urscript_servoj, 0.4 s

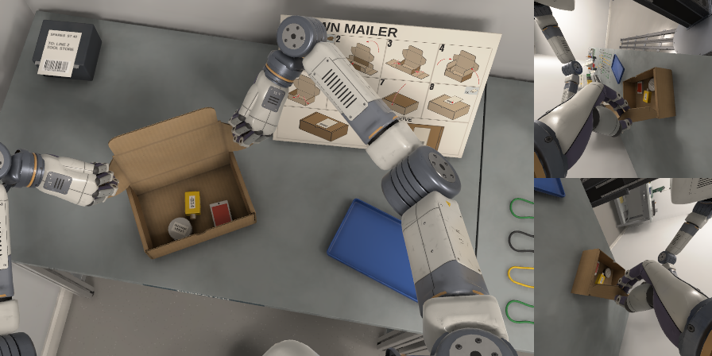R joints 59 17 -44 54 96 -102 -140, 599 -78 190, 20 54 -82, -93 38 2, 7, tips 15 37 125, 24 58 126, 6 58 126, -10 40 66, -21 39 60. L joints 43 32 -25 74 93 -100 -127, 576 201 193, 37 -44 -82, 76 66 -1, 10, tips 16 -33 124, 24 -58 126, 6 -58 126, -10 -40 66, -22 -39 60. Torso joints 841. Camera 129 4 1245, 32 -9 -94, -29 -96 -1
servoj([1.0237, 0.3026, -0.7641, 0.9408, 1.6671, -1.7787, -2.4363]) # right
rq_move(237) # right
set_thumb([0.015, 0.037, 0.125]) # right
set_index([0.024, 0.058, 0.126]) # right
set_middle([0.006, 0.058, 0.126]) # right
set_ring([-0.010, 0.040, 0.066]) # right
set_little([-0.021, 0.039, 0.060]) # right
servoj([0.7511, 0.5618, -0.4443, 1.2909, 1.6200, -1.7387, -2.2203]) # left
rq_move(229) # left
set_thumb([0.016, -0.033, 0.124]) # left
set_index([0.024, -0.058, 0.126]) # left
set_middle([0.006, -0.058, 0.126]) # left
set_ring([-0.010, -0.040, 0.066]) # left
set_little([-0.022, -0.039, 0.060]) # left
set_torso([0.841])

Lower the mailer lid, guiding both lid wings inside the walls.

servoj([1.0248, 0.3014, -0.7645, 0.9376, 1.6668, -1.7789, -2.4377]) # right
rq_move(254) # right
set_thumb([0.015, 0.044, 0.123]) # right
set_index([0.023, 0.053, 0.125]) # right
set_middle([0.006, 0.053, 0.125]) # right
servoj([0.7522, 0.5613, -0.4448, 1.2882, 1.6198, -1.7391, -2.2216]) # left
rq_move(254) # left
set_thumb([0.015, -0.041, 0.125]) # left
set_index([0.024, -0.051, 0.126]) # left
set_middle([0.006, -0.050, 0.125]) # left
set_little([-0.021, -0.039, 0.059]) # left
